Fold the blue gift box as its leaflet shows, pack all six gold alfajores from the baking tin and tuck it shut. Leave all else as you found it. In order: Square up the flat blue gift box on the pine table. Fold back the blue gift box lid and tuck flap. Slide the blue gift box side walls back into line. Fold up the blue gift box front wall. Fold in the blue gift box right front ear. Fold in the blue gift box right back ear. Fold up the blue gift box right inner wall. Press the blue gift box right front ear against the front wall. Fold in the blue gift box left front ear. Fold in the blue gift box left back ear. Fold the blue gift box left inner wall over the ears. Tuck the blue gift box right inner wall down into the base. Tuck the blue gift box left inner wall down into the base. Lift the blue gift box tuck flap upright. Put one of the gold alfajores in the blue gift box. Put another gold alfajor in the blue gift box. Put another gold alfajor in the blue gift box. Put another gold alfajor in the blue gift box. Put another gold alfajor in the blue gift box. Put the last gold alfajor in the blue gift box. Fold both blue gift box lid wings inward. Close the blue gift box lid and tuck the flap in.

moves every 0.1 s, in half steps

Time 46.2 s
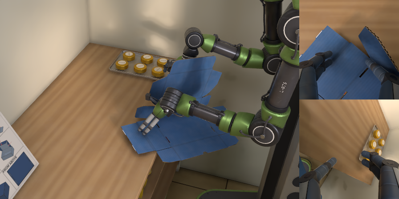C536 R534739631455579541467442575060t500461645i512538646m488538647e637703615 L509760574451586515539506592081t500549646i512452647m488452647e606706509

R462500486500492500500 L474500482500492500500 B491504486
R460500487500492500500 L474500482500492500500 B490504486
R460502487500492500500 L474500482500492500500 B490504486
R459500488500494500500 L474500482500492500500 B491505486
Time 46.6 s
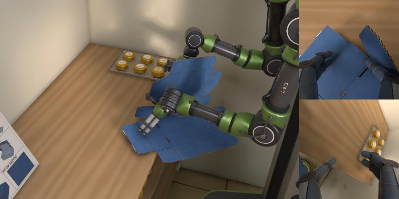C536 R534739631455579541467442574060t500461645i512538646m488538647e637705614 L510760575451586515539506592080t500549646i512452647m488452647e606706509

R459500485500494500500 L473500480500492500500 B491505486
R459500485500492500500 L473500480500494500500 B491504486
R462502486 L474500482500494500500 B492504487
R464502489500494500500 L478500484500494500500t500501499m500500499 B493504488
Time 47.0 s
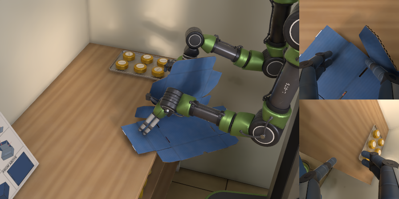C536 R534739631455579541467442574060t500461645i512538646m488538647e636705613 L510760575451586516539506592080t500549646i512452647m488452647e605706509

R466502491500494500500 L478500484500494500500 B493503489
R468502491499494498500 L479500485500494500500 B493503490
R474504492499494498500 L482500489 B494503492
R478502491 L486500491500496500500 B496502494
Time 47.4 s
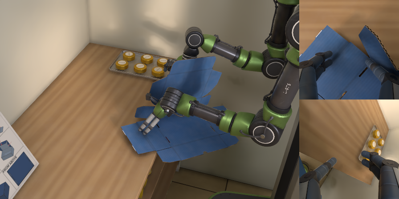C536 R534738632455579541467442575060t500461645i512538646m488538647e636706612 L510760575451586515539506592080t500549645i512452647m488452646e605705509

R484504492 L487500492t500501500 B497501495
R486504495500498500500 L489502496
R490504497 L493502498500498500500t500500501 B499501499
R489504498 L492502496 B499501498
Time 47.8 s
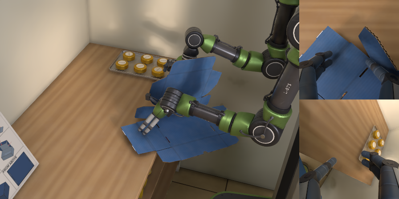C536 R533738631454579541467442574060t500461645i512538646m488538647e635706612 L509760574451586515539506592081t500550645i512452647m488452646e605705509

R484504495500498497500 L490502493500496500500 B497502495
R476504491500496497500 L483500487500496500500 B494503491
R468504487500494497500 L477500485500494500500 B491504488
R459502485500492500500 L472500479500492500500 B490504485
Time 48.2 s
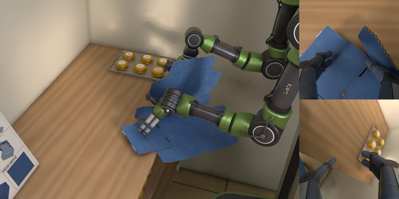C536 R534739631455579541467442575060t500461645i512538646m488538647e635706611 L510760574451586515539506592080t500549646i512452647m488452646e605705508

R453502483500490500500 L468500477500490500500t500501499 B489505482
R444504482500490500500 L464500475500490500500 B487506480
R442504478500490500500 L461500474500490500500 B486507479
R442502478500490500500 L461500471500490500500 B487507480
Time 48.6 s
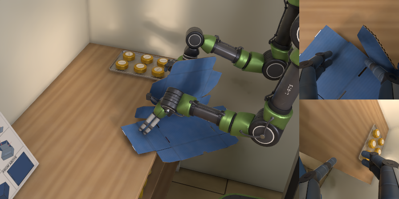C536 R534739632455579542468442575060t500461645i512538646m488538647e636706609 L510760575451586516539506592078t500547645i512452647m488452646e605705508

R445502479499488498500 L463500473500490500500t500503500 B488506481
R446502480499490498500 L464500475500490500500 B488505482
R451502484499490498500 L469502478500492500500 B489505484
R460502487500492500500 L475500483500492500500t500502500 B492504487
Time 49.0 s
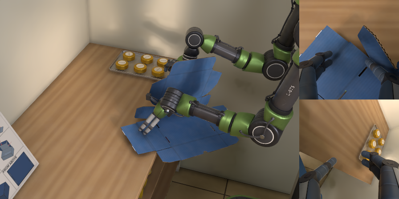C536 R534739632455579541467442575060t500461645i512538646m488538647e636705607 L510760575451586516539506592080t500548645i512452647m488452646e605704507

R470502490 L480500487 B494503490
R480504493500496500500 L486500491t500502500 B496502494
R489504496
Lt500502500
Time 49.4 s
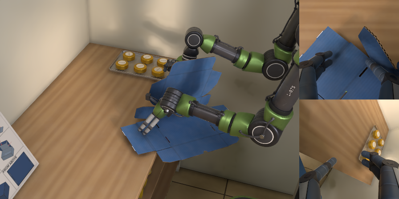C536 R533739631455579541467442574060t500461645i512538646m488538647e635704607 L509760574451586516539506592081t500550645i512452647m488452646e604704507

hold
hold
hold
R499500498 L499506498
R498500501500500500500 L500510500
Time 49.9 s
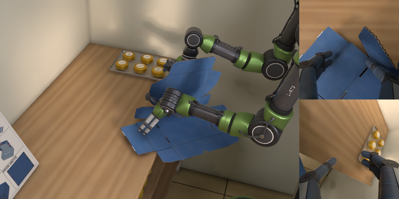C536 R533738631454579541467442574060t500461645i512538646m488538647e635704607 L509760574451586516539506592081t500550645i512452647m488452646e604704507

R500496510500500503500 L500514500
R502490526499502506500 L500514500
R504474559498504511500 L499512498
R508460591497508517500 L499514498t500500501m500500501
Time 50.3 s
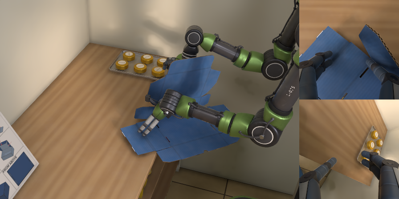C536 R533737635453578541469442575060t500461645i512538646m488538647e635704607 L509762574451586516539505592082t500551645i512452647m488452646e604704507

R518456609499508518500 L498508501
R534464607500506517500 L503504500
R551478599500506513500 L504506499t500499500
R562492591500504510500 L503508498t500499500
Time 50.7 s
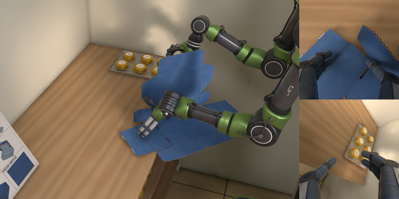C536 R537731653447573542478440577060t500461645i512538646m488538647e639705610 L509763574451586516539506592081t500550646i512452647m488451647e604704507

R568500589502504506500 L503510498
R565504581502504506500 L502510499
R547504557 L502510499
R526502528 L502512499
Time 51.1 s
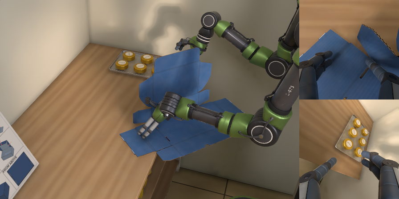C536 R547731667445571543481439577060t500461645i512538646m488538647e644705610 L509764574451586516539506592081t500549646i512452647m488451647e604704507

Lm500501500
hold
Lt500500499m500502500
Lm500502500
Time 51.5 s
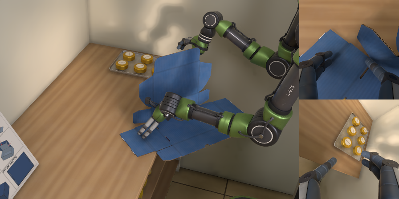C536 R549731668445571544482439577060t500461645i512538646m488538647e644705610 L509764574450585516539506592081t500549646i512452647m488451646e604704507

hold
Lt500499500
L498510494500496500500
L492510486500488500500t500499501m500503501
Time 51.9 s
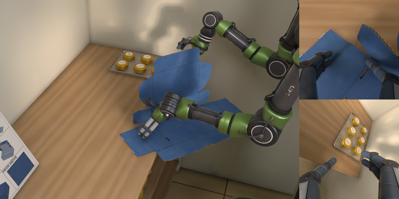C536 R549731668445571544482439577060t500461645i512538646m488538647e644705610 L509765574450585515538506592081t500550645i512452647m488452646e604704507

L487510480500480500500
L484510472499476498500
L484510472499474498500t500496501
L483510470499474498500
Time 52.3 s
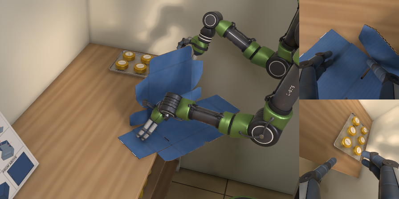C536 R549731668445571544482439577060t500461645i512538646m488538647e644705610 L506765571449586509526505596082t500552645i512452647m488454647e604704507

L483510470500474500500t500494501m500499501
L485510469498474501500
L488510474500478500500t500493501m500498501
L493510480m500498500
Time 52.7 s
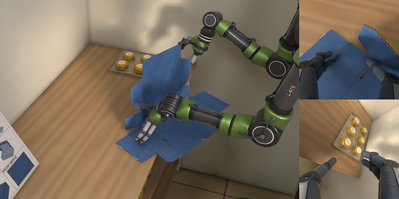C536 R549731668445571544482439577060t500461645i512538646m488538647e644705610 L503764567448585502513505599081t500551646i512452647m488453647e605704507

Lt500493501
hold
L501510494497498500500t500494500m500499500
hold
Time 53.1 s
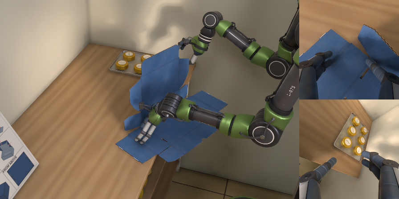C536 R549731668445571544482439577060t500461645i512538646m488538647e644705610 L503764566448585502512505599081t500550646i512452647m488452647e605704507

Lt500493500
Lm500499500
L501510492
L500510483497490500500
L498510474497482500500
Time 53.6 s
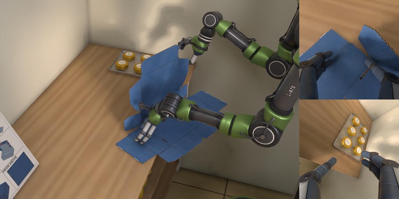C536 R549731668445571544482439577060t500461645i512538646m488538647e644705610 L503764566448585500509505599077t500547645i512452647m488454646e605704507

L496510468497476500500
L497510465499474498500t500498500
L497510465499472498500m500494500
L497510462499472498500t500501501m500493501
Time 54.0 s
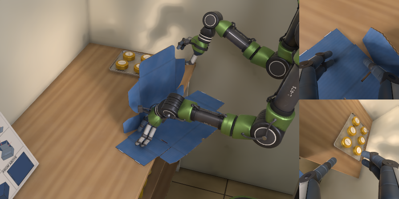C536 R549731668445571544482439577060t500461645i512538646m488538647e644705610 L502764561449586493495505600073t500544645i512452647m488456646e606705506

L497510465497472500500t500502501m500492501
L498510464497472500500t500504501
L498510464497472500500t500504500m500490500
L497512462499472498500t500504500m500489500
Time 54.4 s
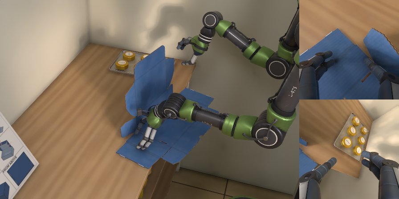C536 R549731668445571544482439577060t500461645i512538646m488538647e644705610 L501764555450585485479505598074t500546646i512452647m488457647e607705505

L495512464499472498500t500504500m500487500
L497512465499474498500t500504500m500486500
L500512473499482498500m500485500
Lt500504500m500486499
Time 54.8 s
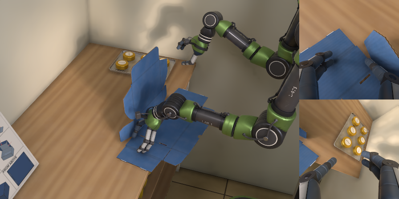C536 R549731668445571544482439577060t500461645i512538646m488538647e644705610 L500764551453585479467505594078t500548646i512452647m488455647e607705505

Lm500486499
Lm500486499
Lt500503499m500485498
hold
L501512492499496498500m500484498
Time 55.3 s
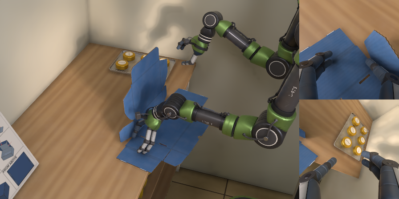C536 R549731668445571544482439577060t500461645i512538646m488538647e644705610 L500764551453585478466505594082t500550645i512452647m488450646e608705505

L500510490499492498500m500487499
L499510488499490498500
L499510488497486500500m500503501
L497508490497486500500t500499501m500511501
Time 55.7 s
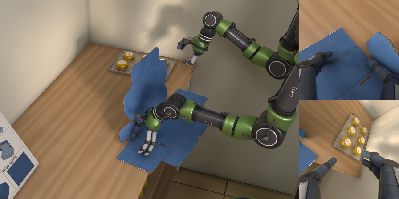C536 R549731668445571544482439577060t500461645i512538646m488538647e644705610 L500765550454585475461505592090t500553644i512452647m488440645e607705505

L497508490496484498500t500497501m500513501
L498506491499486498500t500497501m500514501
L498506491500486500500t500497501m500515501
L498506491500486500500t500496501m500515501
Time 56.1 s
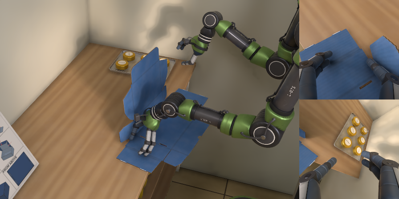C536 R548731668445571544482439577060t500461645i512538646m488538647e644705610 L500765548457585470453507588085t500551645i512452647m488446645e606705506

L500506493500484500500m500515502
L500508493500486500500t500496501m500514502
Lm500514502
Lm500514501
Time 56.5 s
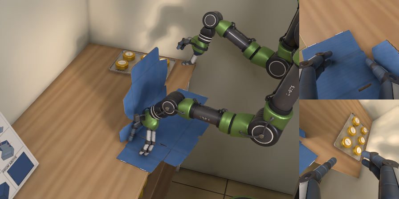C536 R549731668445571544482439577060t500461645i512538646m488538647e644705610 L499765547459585467448508585082t500550646i512452647m488449647e605704507

Lt500497500
Lm500514500
Lm500515500
R506502495
R536512471505500496500 Lt500496500m500515500
R568522444507500492500
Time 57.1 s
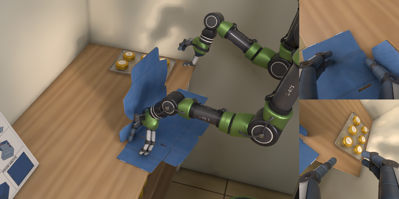C536 R552732666446571544481438576060t500461645i512538646m488538647e646705609 L499765548459585467448508585081t500549646i512452647m488451647e605704507

R593530421508502491500 Lm500515500
R603532414510502490500 Lm500515500
R605536413510502490500 Lm500515500
R600538414510502490500 Lt500496500
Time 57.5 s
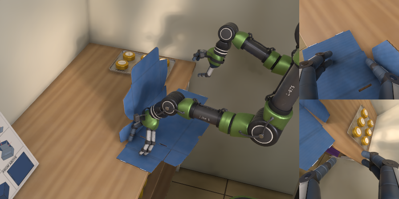C536 R569738652450572549478435573060t500461645i512538646m488538647e664705598 L499765547459585467448508585081t500550646i512452647m488452646e605704508

R587548416509502488500 L502508499
R571562418509502488500
R546578424508502487500
R524590432506500488500 Lt500495500
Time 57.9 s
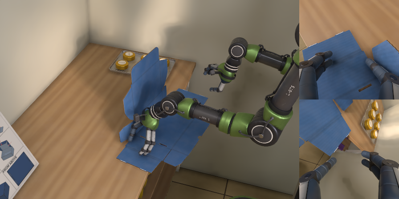C536 R580749638456572554475433570060t500461645i512538646m488538647e681702594 L499765547460585467448508585081t500550646i512452647m488453646e604704508

R503588453504500489500
R490578473
R475552493
R469528508 L502508496503498500500
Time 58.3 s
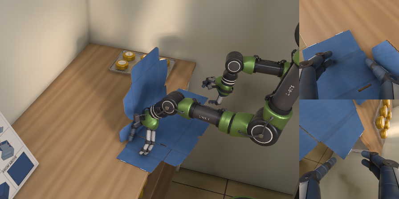C536 R578761634459573555472433569060t500461645i512538646m488538647e681702598 L499765548460585466447509585080t500549645i512452647m488453646e604704508

R465510516 L504508495503496500500
R465502521 L504508495503492500500
R465500521 L504508495503490500500t500495500m500512501
R467498522 L504508495503490500500
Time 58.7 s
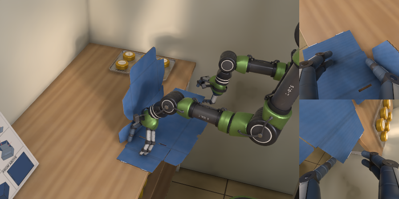C536 R572762638459573554472433569060t500461645i512538646m488538647e674704598 L499765547461585465444508582080t500550645i512452647m488454647e604704508

R467498522 L505508494503490500500
R467498522 L505510494503490500500t500494500
R467498522500500500500 L506510495503490500500m500510501
R468500521 L506510495503490500500
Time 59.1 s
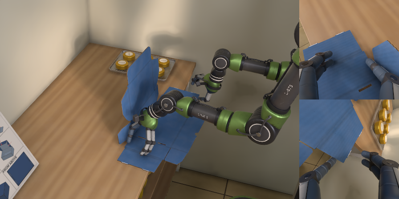C536 R566762642459573554472433569060t500460645i512538646m488538647e668705599 L499765546464585462439509578080t500550645i512452647m488454647e603704509

R467500519t500501500 L506510495503490500500t500493500
R467500519 L505510494504490502500m500509500
R465498521 L505510494504490502500
R468498521t500501501 L505510494504490502500t500493500m500508500
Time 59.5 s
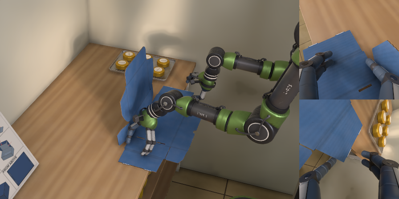C536 R561762645459573554472433569060t500461645i512538646m488538647e662706601 L499765546466585460434509574080t500550645i512452647m488454647e602704509

R479498515 L506510495
Lt500492500
hold
Lm500507501
hold
Rt500501499
R506496498 Lt500492500
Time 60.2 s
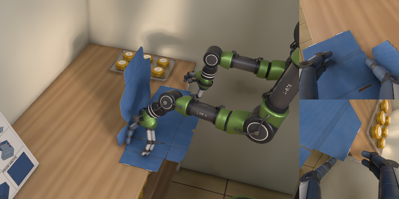C536 R559762647459573554472433569060t500461646i512538646m488538647e659706602 L499765545467585459432508573080t500550645i512452647m488453647e602703510

R518490494 Lm500507501
R531478477503494500500 L509502496m500506501
R542466452508486501500 L512492493503500500500t500492500
R543454424514478502500t500499500 L515480494503502500500
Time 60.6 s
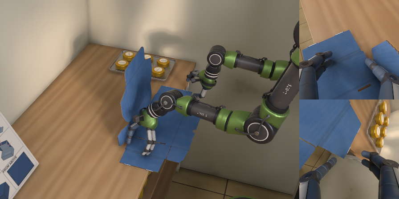C536 R562759643457572554470432567059t500462645i512538646m488538647e664705600 L500764545467585459432509573077t500547645i512452647m488453647e603704509

R544452401518472504500 L515466497504506502500m500506500
R537458385518466504500 L518462507504518502500t500502500m500497499
R530472376519464506500 L523470521504538499500t500506500m500494499
R519490371516462505500 L525480534506554498500t500507500
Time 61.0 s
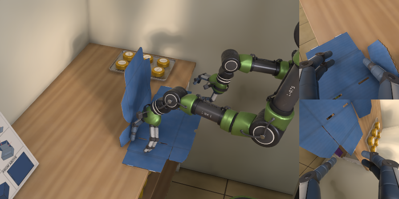C536 R569752625446566553460425553060t500461645i512538646m488538647e678703603 L503759546463586464439507579073t500544645i512452647m488456647e607705507

R510508368516464505500 L525486541506566498500
R501524373514464505500 L526490545506572498500
R494540378512466503500 L523494548506572498500
R488554387510470503500 L518496551504570499500
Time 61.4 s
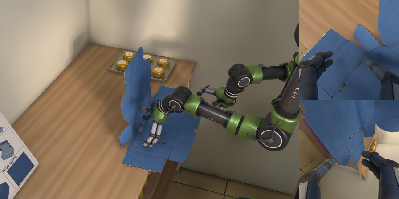C536 R569755603434559546453420537060t500461645i512538646m488538647e679702612 L507758554454587484475505597079t500549645i512452647m488453647e611705503

R483568393507472502500 L512500556503564500500
R484562417504478499500 L507504560500560503500
R490540450502486499500 L504506562498558504500
L502508563499556506500
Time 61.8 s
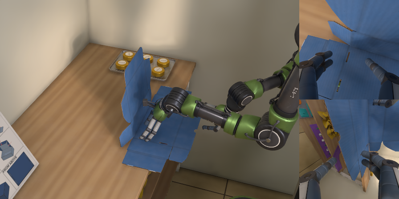C536 R566764588428557539449418527060t500461645i512538646m488538647e671704613 L508758564451587501511505599080t500549645i512452647m488453647e609705505

L502508563499556506500
R502500499 L502506550501546504500
L503504530
hold
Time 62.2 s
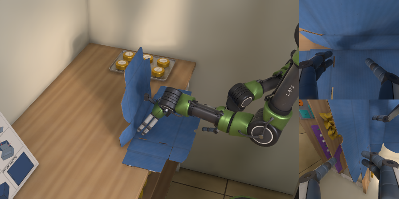C536 R566765588428558538449418527060t500461645i512538646m488538647e671704613 L508760574450586514537506592080t500549645i512452647m488453647e604704507

hold
hold
R474500512 L508508497
R448500521500498500500 L515518497500498500500
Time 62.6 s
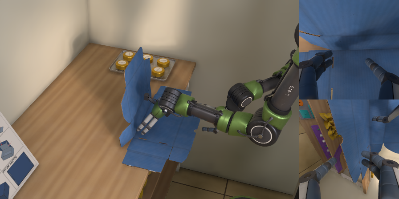C536 R565765588428558538449418527060t500461645i512538646m488538647e671704613 L508760574451586515539506592080t500549645i512452647m488453647e604704507

R441498524 L516526495
R454498519500498500500 L515526497500498500500
R476498511 L508522497
L504520499
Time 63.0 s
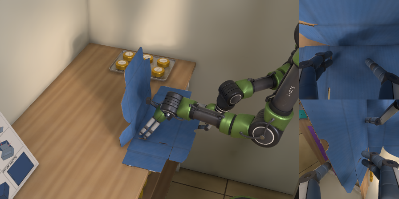C536 R556765592427558537448418526060t500461645i512538646m488538647e666705609 L510764573451586515538506592080t500549645i512452647m488453647e606704507

R500496500 L503520500
R500490500 L502526499
R497472502498502497500 L502526499
R494452505492504493500 Lt500502501
